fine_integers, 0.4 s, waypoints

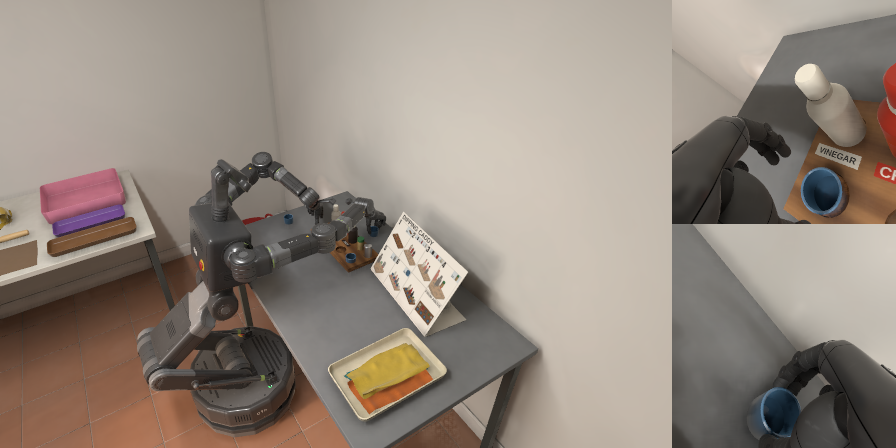R 757 -46 33, 0 0 -100, 94 33 0, 43, tips 15 16 124, 24 73 126, 6 75 125, -10 41 66, -21 39 59. L 533 99 80, 0 -1 -100, -60 -80 0, 64, tips 15 -7 124, 23 -86 126, 6 -87 125, -10 -41 66, -21 -40 59. Base. Camera -231 -1437 1281, 40 71 -58, 86 -50 -2
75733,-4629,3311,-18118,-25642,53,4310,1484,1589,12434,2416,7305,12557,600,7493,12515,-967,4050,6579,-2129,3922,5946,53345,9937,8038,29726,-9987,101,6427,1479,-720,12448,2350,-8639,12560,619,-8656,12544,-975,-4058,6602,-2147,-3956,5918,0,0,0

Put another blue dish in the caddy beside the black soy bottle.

75717,-4537,3339,-18127,-25649,63,2603,1621,3638,12023,2295,6290,12327,597,6390,12204,-963,4050,6051,-2025,4027,5524,48953,17831,8784,29273,-11191,137,6550,1482,-695,12447,2346,-8661,12558,615,-8665,12547,-976,-4061,6617,-2130,-3956,5921,-7,-18,0
